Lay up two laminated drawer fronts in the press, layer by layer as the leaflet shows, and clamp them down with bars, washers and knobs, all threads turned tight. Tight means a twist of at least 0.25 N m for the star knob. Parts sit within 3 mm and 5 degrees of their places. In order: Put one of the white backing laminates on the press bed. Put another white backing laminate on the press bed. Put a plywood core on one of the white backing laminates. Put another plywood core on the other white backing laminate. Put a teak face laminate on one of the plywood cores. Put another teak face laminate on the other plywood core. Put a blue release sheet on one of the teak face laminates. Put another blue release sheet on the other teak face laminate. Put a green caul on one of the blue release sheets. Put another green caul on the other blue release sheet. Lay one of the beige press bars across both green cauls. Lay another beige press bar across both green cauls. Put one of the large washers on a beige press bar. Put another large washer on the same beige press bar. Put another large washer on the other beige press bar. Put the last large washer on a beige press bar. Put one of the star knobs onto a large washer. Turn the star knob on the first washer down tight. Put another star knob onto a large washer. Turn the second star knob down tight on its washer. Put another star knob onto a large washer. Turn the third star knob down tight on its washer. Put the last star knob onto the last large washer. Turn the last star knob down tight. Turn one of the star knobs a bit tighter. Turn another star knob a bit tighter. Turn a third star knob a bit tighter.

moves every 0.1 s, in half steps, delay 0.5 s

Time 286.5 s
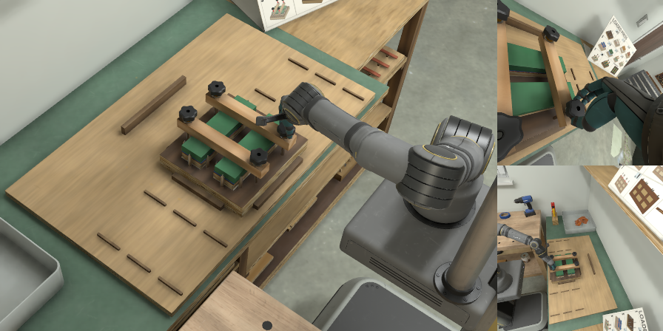C552 R534797510500600500501500600024t504522603i520558605m503560605e581726423

hold
hold
hold
Rt515520495i499487496m500494498
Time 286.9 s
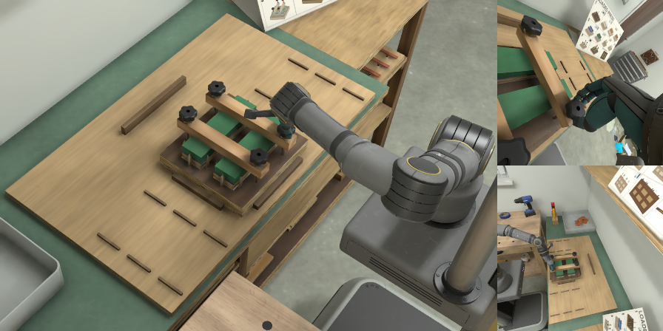C552 R534797510500600500528500596023t500522602i518559605m504559605e575734422

Rt499500500i500499500m500499500
Rt500499500i500501500m500501500
Rt501498500i499502500m500501500
Rt502498500i499502500m500502500
Rt501497500i499502500m500503500
Rt506489501i499507500m500509500
Rt509488501i499511499m500510500
